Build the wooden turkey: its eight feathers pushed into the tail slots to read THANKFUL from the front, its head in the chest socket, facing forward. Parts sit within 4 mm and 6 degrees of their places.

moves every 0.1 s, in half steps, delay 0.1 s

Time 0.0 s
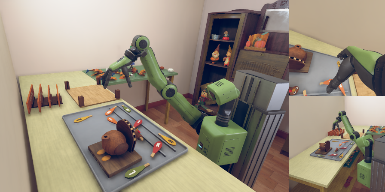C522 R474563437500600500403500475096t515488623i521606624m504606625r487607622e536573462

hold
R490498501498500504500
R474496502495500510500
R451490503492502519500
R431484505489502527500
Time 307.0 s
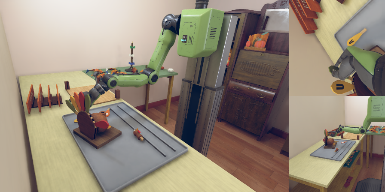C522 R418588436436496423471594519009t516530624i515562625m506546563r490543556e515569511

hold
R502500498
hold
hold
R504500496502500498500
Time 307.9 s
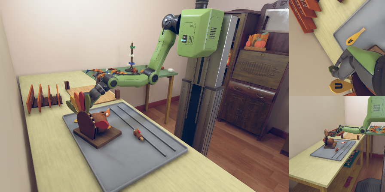C522 R419589435437497422472594519009t516530624i516562625m506546563r490543556e515569510

R506504494
R506504494502498500500
hold
R504500496
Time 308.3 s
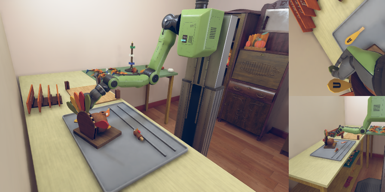C522 R420590434438498422472594519009t517530624i516562625m506546563r490543556e516569510

hold
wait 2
R502502498
R504502496
R506502496500500498500
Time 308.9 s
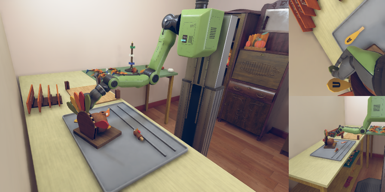C522 R420590434438498422472594519009t516530624i516562625m506546563r490543556e516569509

R506502496
hold
hold
hold
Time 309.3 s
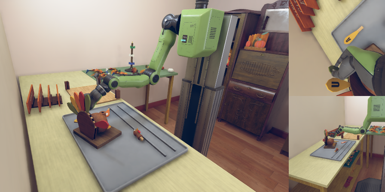C522 R421590433438498422473594519009t516530624i516562625m506546563r490543556e516569509

R504500498
R506500496
R506500496
R506500496500500500500
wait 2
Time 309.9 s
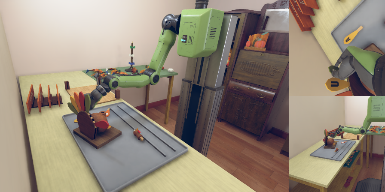C522 R422590433438498421473594519009t516530624i516562625m506546563r490543556e517569509

hold
R502500498
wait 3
Rt500514495i502487495m500499500
Rt500509498i501493498m500498503r500499504
Rt499500499i500502500m500497506r501497507
Rt499496500i499506501m500499509r500499506
R502500500m500500507r500499506
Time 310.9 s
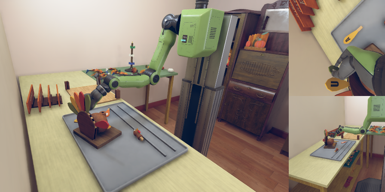C522 R422590433438498421473594519008t516530624i516562625m507543566r490541559e517569509

Rr500500504
R502500504m500500502
R502500506m500501502
hold
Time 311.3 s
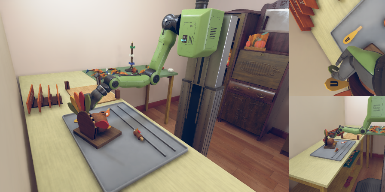C522 R422590433438498421473594519015t515526624i515568626m507543573r490540565e517569509

hold
hold
R508492518500502500500
R516482540500502504500
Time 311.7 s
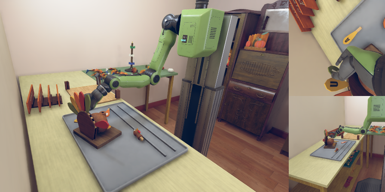C522 R422590434438498422473594519015t515526624i515568626m507544575r490541566e517570510

R518470566506496520500
R512458584512490540500t500496500i500504499
R506452590518482554500t500493500i500507499
R500450590522480562500i500506500
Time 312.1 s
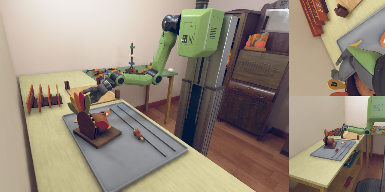C522 R426583449443491419454586523018t515524624i515570625m507544575r490541566e522573523

R496448586524478564500
R496448582526476562500
R494446580526474562500
R492446578526470560500
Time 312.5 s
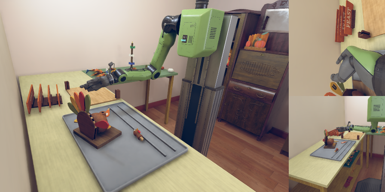C522 R427572466463486408418551525025t515519624i515575625m507544575r490541566e522570548

R490446572528468558500
R488446568530466556500
R488444564530464552500
R490444562532462550500
